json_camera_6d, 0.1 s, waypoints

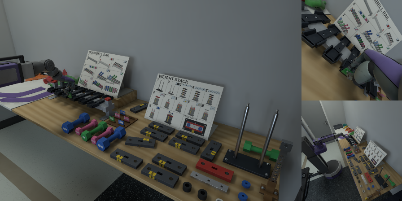R -529 -49 1278, 6 93 36, 53 -34 78, 0, tips 14 39 122, 23 54 121, 6 53 123, -8 28 64, -17 31 56. Base. Camera 630, 2 -91 -41
{"arm": {"position": [-0.529, -0.049, 1.278], "rotation": [-0.844, -0.142, 0.517, 0.533, -0.337, 0.776], "gripper": 0.000, "thumb": [0.014, 0.039, 0.122], "index": [0.023, 0.054, 0.121], "middle": [0.006, 0.053, 0.123], "ring": [-0.008, 0.028, 0.064], "little": [-0.017, 0.031, 0.056]}, "base": [0.000, 0.000, 0.000]}

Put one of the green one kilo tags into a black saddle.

{"arm": {"position": [-0.523, -0.051, 1.284], "rotation": [-0.844, -0.142, 0.517, 0.533, -0.337, 0.776], "gripper": 0.001, "thumb": [0.015, 0.050, 0.118], "index": [0.023, 0.050, 0.119], "middle": [0.005, 0.048, 0.120], "ring": [-0.008, 0.028, 0.063], "little": [-0.016, 0.031, 0.058]}, "base": [0.000, 0.000, 0.000]}
